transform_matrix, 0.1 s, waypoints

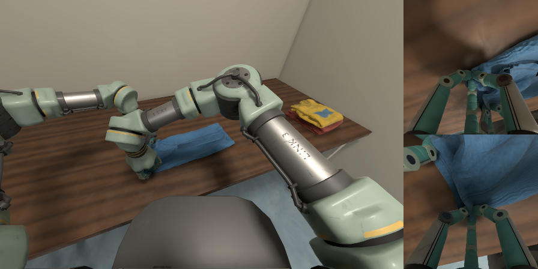R 377 205 817, 12 7 -99, -59 -79 -13, 3, tips 0 -7 148, 9 5 144, -8 7 148. L 499 249 821, -7 -8 -99, 44 -90 4, 3, tips 0 13 144, 7 -1 147, -8 -1 146. Base. Head 0 45. Camera 107 3 1286, 70 0 -71, 0 -100 0
right matrix: 0.796 -0.594 0.118 0.377 -0.603 -0.795 0.068 0.205 0.054 -0.125 -0.991 0.817; gripper: 0.003; thumb: 0.000 -0.007 0.148; index: 0.009 0.005 0.144; middle: -0.008 0.007 0.148
left matrix: 0.894 0.443 -0.074 0.499 0.437 -0.896 -0.079 0.249 -0.101 0.038 -0.994 0.821; gripper: 0.003; thumb: 0.000 0.013 0.144; index: 0.007 -0.001 0.147; middle: -0.008 -0.001 0.146
base: 0.000 0.000 0.000
head: -0.001 0.785

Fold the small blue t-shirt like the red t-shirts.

right matrix: 0.802 -0.586 0.116 0.378 -0.595 -0.801 0.068 0.204 0.054 -0.124 -0.991 0.815; gripper: 0.043; thumb: 0.000 0.027 0.121; index: -0.024 -0.014 0.114; middle: 0.030 -0.017 0.109
left matrix: 0.895 0.439 -0.078 0.500 0.434 -0.898 -0.077 0.249 -0.104 0.035 -0.994 0.822; gripper: 0.040; thumb: 0.000 -0.013 0.127; index: -0.032 0.018 0.109; middle: 0.030 0.018 0.109
